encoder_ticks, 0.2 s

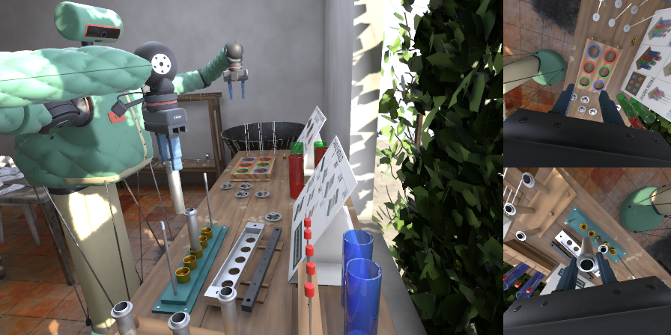R joints 119 76 -111 126 -80 92 -11, 585 -405 317, 0 0 -100, -86 51 0, 34. L joints 123 88 -102 136 -73 104 -30, 465 433 372, 0 0 -100, 99 17 0, 46. Torso joints 741. Camera 946 -962 510, -28 90 -32, 96 27 -7
3406,2908,789,3478,1137,3098,1927,34,3448,3046,890,3598,1212,3226,1710,46,741

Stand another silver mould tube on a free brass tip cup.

3353,2901,777,3507,1093,3045,1960,23,3448,3046,891,3598,1213,3226,1710,46,741
